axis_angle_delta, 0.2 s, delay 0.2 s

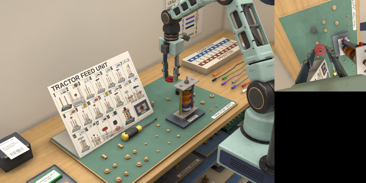R 551 -132 955, 0 0 -100, -100 0 0, 46. Base. Camera -379 981 1748, 62 -60 -52, -71 -70 -4

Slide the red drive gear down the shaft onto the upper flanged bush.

position: -6.7 2.7 8.5; gripper: 3.6
